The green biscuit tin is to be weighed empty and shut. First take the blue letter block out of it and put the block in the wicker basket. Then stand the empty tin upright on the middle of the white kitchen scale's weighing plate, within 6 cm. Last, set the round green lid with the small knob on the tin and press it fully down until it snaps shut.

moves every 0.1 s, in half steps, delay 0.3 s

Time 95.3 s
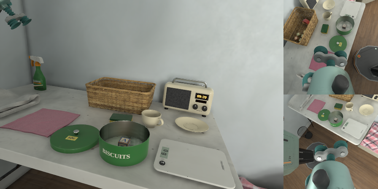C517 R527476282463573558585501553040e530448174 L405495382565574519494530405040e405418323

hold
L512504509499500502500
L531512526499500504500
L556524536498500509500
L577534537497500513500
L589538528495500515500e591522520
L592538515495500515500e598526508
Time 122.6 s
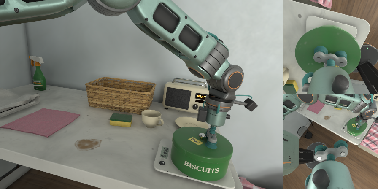C517 R527476282463573558585501553040e530448174 L550566358500600500472500404000e481479331

L500524502
L500528502
L500502502500500500500
hold
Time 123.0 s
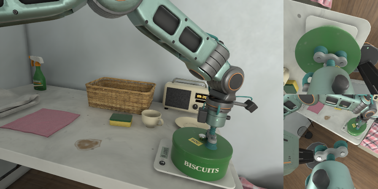C517 R526476282463573558585500553040e530448174 L550566357500600501472500404000e482480332

hold
hold
hold
hold
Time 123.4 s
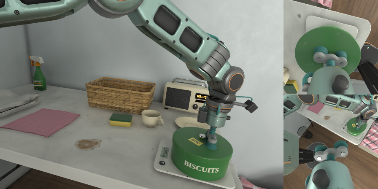C517 R527476282463573558585501553040e530448174 L550566358499600501472500404000e482479331

hold
L500502500500500498530
hold
hold
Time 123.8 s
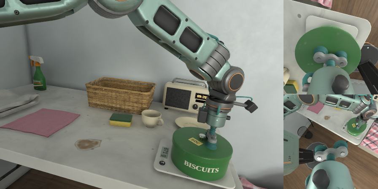C517 R527476282463573558585501553040e530448174 L550566358499600501472500404000e482479331

hold
hold
hold
L498494500
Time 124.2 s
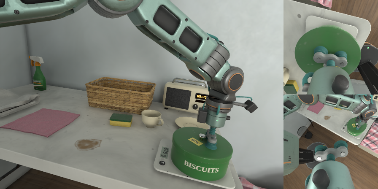C517 R527476282463573558585501553040e530448174 L550566358500600500472500404040e481479331

L498478500
L498458500501500496500
L498442499505500486500
L493436497507500478500
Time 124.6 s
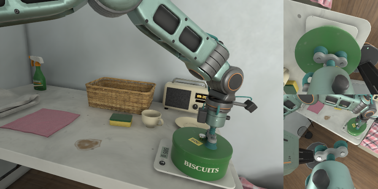C517 R527476282463573558585501553040e530448174 L550565358500600500472500404040e481477331

L489440496510500473500
L486448495512500471500
L482454494511500469500
L480458492511500469500e461434472
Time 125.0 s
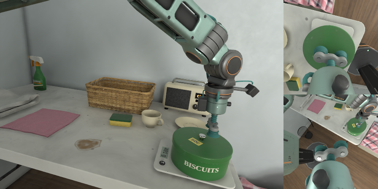C517 R527476282463573558585501553040e530448174 L549553357513599505472508404040e475461329

L477460491513500468500
L473462490513500468500
L471466488511500469500
L469466489511500469500
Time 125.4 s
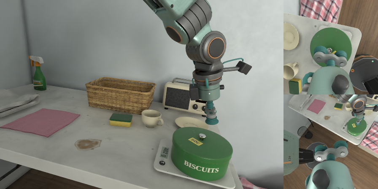C517 R527476282463573558585501553040e530448174 L545543356536592513476523406040e466447323

L467466489511500469500
L464464488512500471500
L464466486511500475500
L471474488508500482500
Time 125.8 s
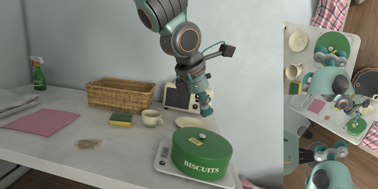C517 R527476282463573558585501553040e530448174 L538535353557579521483536408040e457437319

L486486495
L498498499
hold
hold
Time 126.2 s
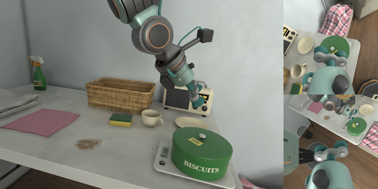C517 R527476282463573558585501553040e530448174 L531529351570567526490545411040e451432316

hold
hold
hold
hold
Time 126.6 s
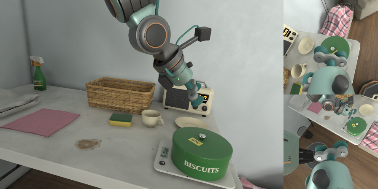C517 R527476282463573558585501553040e530448174 L531529351570567526490545411040e451432316

hold
hold
hold
hold
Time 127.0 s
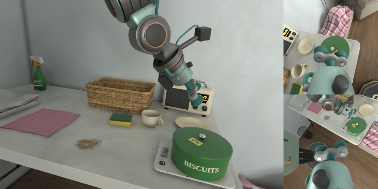C517 R527476282463573558585501553040e530448174 L531529351569567526490545411040e451432316

hold
hold
hold
hold
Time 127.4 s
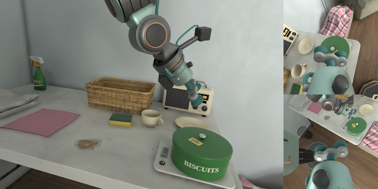C517 R527476282463573558585501553040e530448174 L531529351569567526490545411040e451432316

done
